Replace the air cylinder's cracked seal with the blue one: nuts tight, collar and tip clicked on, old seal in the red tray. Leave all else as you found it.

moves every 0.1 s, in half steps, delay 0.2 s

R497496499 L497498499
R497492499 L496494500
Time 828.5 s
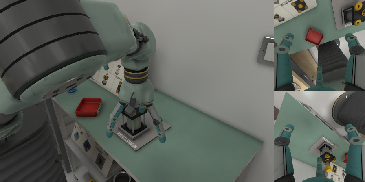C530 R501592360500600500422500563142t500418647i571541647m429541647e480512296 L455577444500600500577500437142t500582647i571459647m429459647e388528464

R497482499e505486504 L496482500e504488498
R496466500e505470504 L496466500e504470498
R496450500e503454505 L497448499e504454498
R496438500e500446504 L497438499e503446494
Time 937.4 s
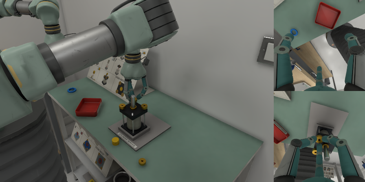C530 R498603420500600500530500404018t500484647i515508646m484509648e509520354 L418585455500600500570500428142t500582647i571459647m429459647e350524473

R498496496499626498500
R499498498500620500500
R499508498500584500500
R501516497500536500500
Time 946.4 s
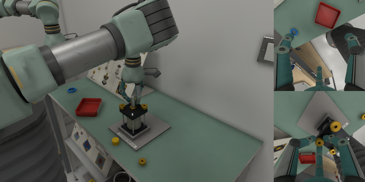C530 R497607420500600500439500421023t500481647i517510647m483510647e509522355 L418585455500600500570500428142t500582647i571459647m429459647e350524473

R499498498500452500500t500506497i494496496m508496496
R499498498500412500500t500508497i493496496m510495496
R501498497500384500500m509495496
R500496496502374499500i492495496m509494496
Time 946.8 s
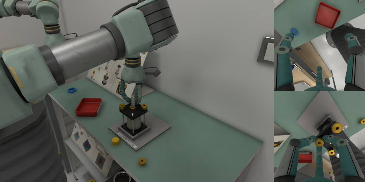C530 R497607420500600500461500408022t500482646i516509646m483510647e509522355 L418585455500600500570500428142t500582647i571459647m429459647e350524473

R500496496502370499500t500508497i491495496m510494495
R500496496501378502500t500509496i490494495m511493494
R501492497500414500500
R501488497m511494495
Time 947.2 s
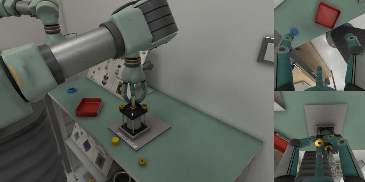C530 R497607420500600500537500407021t500482647i516509646m484509646e509521355 L417585455500600500570500429142t500582647i571459647m429459647e350524473

hold
Rt500506498i493496497m507496497
hold
R498496496
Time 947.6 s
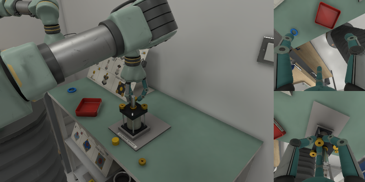C530 R498606420500600500554500416021t500482646i516509646m484509646e509520355 L417585455500600500570500428142t500582647i571459647m429459647e350524473

Rt500507497
R498494496
R501486497
R501474497
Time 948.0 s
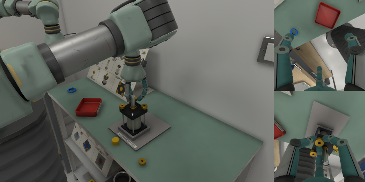C530 R497606420500600500553500415021t500482647i516509646m484509646e509520355 L418585455500600500570500428142t500582647i571459647m429459647e350524473

R498454496501504502500
R498440496501508502500
R500438496500514500500
R505446493500520500500
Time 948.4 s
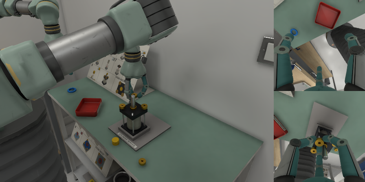C530 R497599420500600500552500414021t500482647i516509646m484509647e508516354 L418585455500600500570500428142t500582647i571459647m429459647e350524473

R511460487500524500500
R518472479500526500500
R526484473500526500500
R531492468500526500500
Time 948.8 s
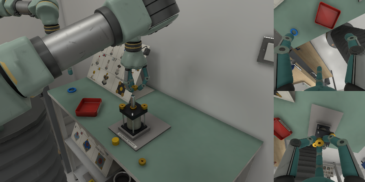C530 R499592419500600500540500408021t500482647i516509646m484509647e508511351 L417585455500600500570500429142t500582647i571459647m429459647e350524473

R536500465500528500500
R540508463500530500500
R540520463500532500500
R538530464500532500500
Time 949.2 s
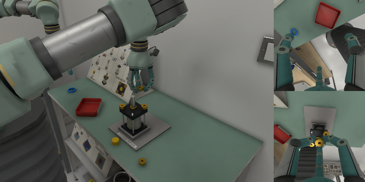C530 R506592413500600500523500403021t500482647i516509646m484509647e512511345 L418585455500600500570500428142t500582647i571459647m429459647e350524473

R534538466500532500500
R532544467500534500500
R532548467500536500500
R534552466500536500500
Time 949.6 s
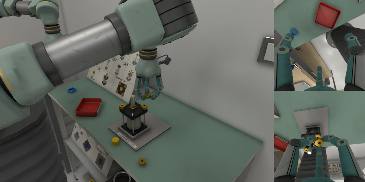C530 R512598408500600500503500400021t500482647i516509646m484509647e515515340 L418585455500600500570500428142t500582647i571459647m429459647e350524473

R535554468499538498500
R534556466500538500500
R532554467500538500500
R532554467500536500500
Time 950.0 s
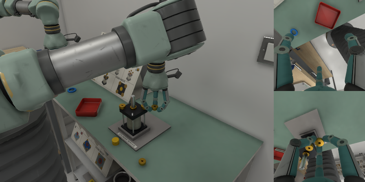C530 R519608403500600500480500402021t500482647i516509646m484509647e518522337 L418585455500600500570500428142t500582647i571459647m429459647e350524473

R532550470500534500500
R530546471499532498500
R525540474499528498500
R520532478502524499500
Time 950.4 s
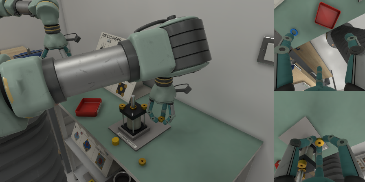C530 R525618397500600500459500409021t500482647i516509646m484509647e520528333 L418585455500600500570500428142t500582647i571459647m429459647e350524473

R518528482502520499500e503518496
R517524484500518500500
R513526486500516500500
R512528485500516500500
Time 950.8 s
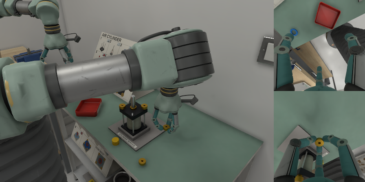C530 R528624394500600500447500415021t500482647i516509646m484509647e521532332 L418585455500600500570500428142t500582647i571459647m429459647e350524473

R512532485500516500500
R511536487500512500500
R504540491500508500500
R503538496
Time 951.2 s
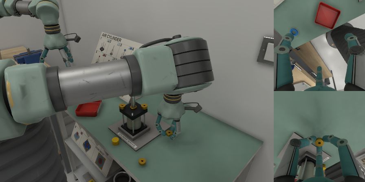C530 R531630392500600500440500420021t500482647i516509646m484509647e522536331 L418585455500600500570500428142t500582647i571459647m429459647e350524473

R499532498
R499522498
R498512496
hold
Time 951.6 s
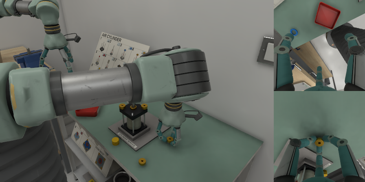C530 R531637392500600500438500421021t500482647i516509646m484509647e521540332 L418585455500600500570500428142t500582647i571459647m429459647e350524473

Ri493494496m508494496
Rt500507497i492494496m509494496
Rt500508496i490493495m510493495
Rt500507497i492495496m508495496
Rt500502499i497498499m503498499
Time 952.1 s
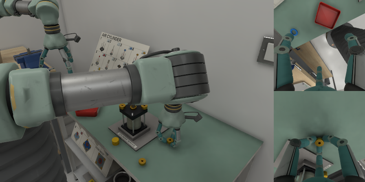C530 R531637392500600500438500421021t500482646i516509646m484509646e521541332 L418585455500600500570500428142t500582647i571459647m429459647e350524473

R499498498t500499500i501500500m499500500
Rt500498500i502501500m498501500
R499496498t500497500i503502500m497502500
R498486496t500496500i504502500m496502500
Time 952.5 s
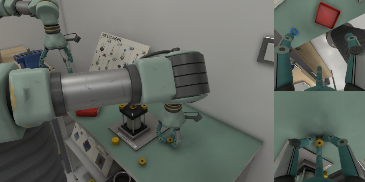C530 R531637392500600500438500421024t500480646i517510646m483510647e521541332 L418585455500600500570500428142t500582647i571459647m429459647e350524473

R496474497t500494500i505503500m495503500
R497456499500502500500t500496500i503502500m497502500
R496444500500506500500
R494438501500510500500
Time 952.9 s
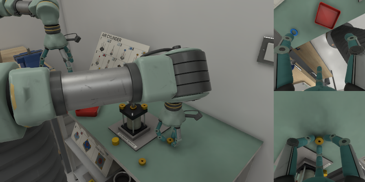C530 R531633392500600500438500421034t500475646i522512646m478513646e521538331 L418585455500600500570500428142t500582647i571459647m429459647e350524473

R492444502500516500500
R490452503500520500500
R489458506500524500500
R488460506500526500500
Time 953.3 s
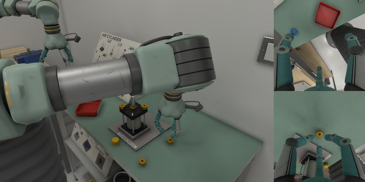C530 R530624392500600500432500427035t500474646i522513646m478513646e522532330 L418585455500600500570500428142t500582647i571459647m429459647e350524473

R486460507500530500500
R484456508500534500500
R482452509500538500500
R482450509500538500500
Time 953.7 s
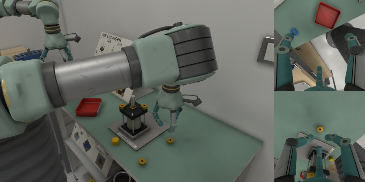C530 R528617394500600500420500441035t500474646i522513646m478513646e521528330 L418585455500600500570500429142t500582647i571459647m429459647e350524473

R482450509500540500500
R482450509500540500500
R483450511500540500500
R483450511500540500500
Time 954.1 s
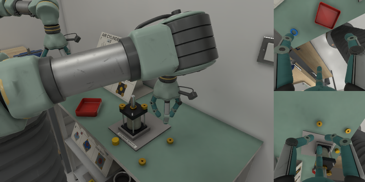C530 R525608396500600500408500462035t500474646i522513646m478513646e521523330 L418585455500600500570500428142t500582647i571459647m429459647e350524473

R482450509500538500500
R482450509498538501500
R482452509500538500500
R481456510500540500500
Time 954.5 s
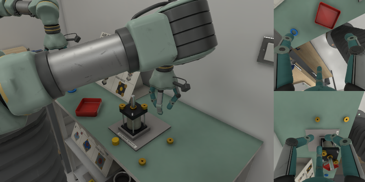C530 R522600398500600500401500485035t500474646i522513646m478513646e519518330 L418585455500600500570500428142t500582647i571459647m429459647e350524473

R478460514500540500500
R474468516500540500500
R470476520500538500500
R465484523500538500500e487490532
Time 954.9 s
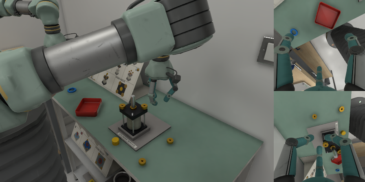C530 R519593401500600500401500510035t500474646i522513646m478513646e518514332 L418585455500600500570500428142t500582647i571459647m429459647e350524473

R463490524500538500500
R463494524500536500500
R465496520500532500500
R473498517500526500500
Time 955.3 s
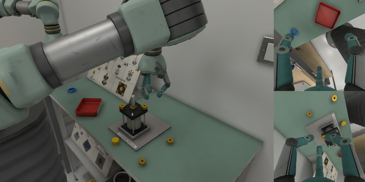C530 R512591405500600500406500533035t500474646i522513646m478513646e516513337 L418585455500600500570500428142t500582647i571459647m429459647e350524473

R477498512500520500500
R486498507501514502500
R488498504501508502500
hold
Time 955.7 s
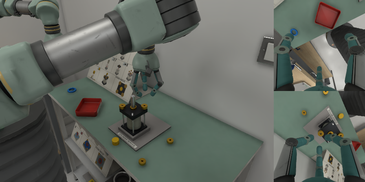C530 R508591408500600500411500546035t500474646i522513646m478513646e515513340 L418585455500600500570500428142t500582647i571459647m429459647e350524473

R497498499500502500500
hold
hold
hold
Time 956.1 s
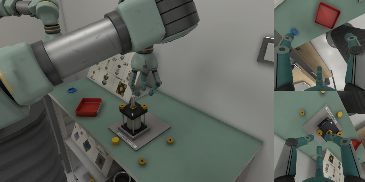C530 R508591409500600500412500548035t500474646i522513646m478513646e514513341 L418585455500600500570500428142t500582647i571459647m429459647e350524473

R498500496500504500500t500502499i497499499m503498499
R498502496500508500500t500505498i493496497m507496497
R499508498500514500500t500501500i498499500m502499500
R499512498500520500500t500503500i496498499m504498499
R499522498500522500500t500498502i503502502m497502502
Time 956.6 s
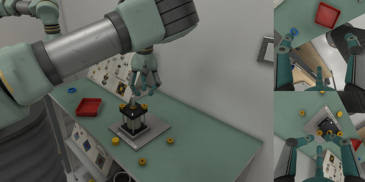C530 R507592409500600500414500550027t500477645i518511645m482511645e515513341 L418585455500600500570500428142t500582647i571459647m429459647e350524473

R499530498500522500500
R498544496500516500500
R501552497t500499500
R500552496
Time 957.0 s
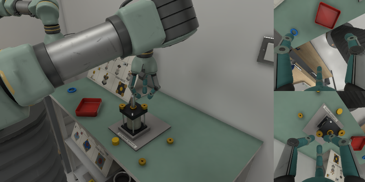C530 R507596409500600499421500561031t500476647i520512646m480512647e515517342 L418585455500600500570500428142t500582647i571459647m429459647e350524473

R501542497502500499500
R498528496
R498518496
hold
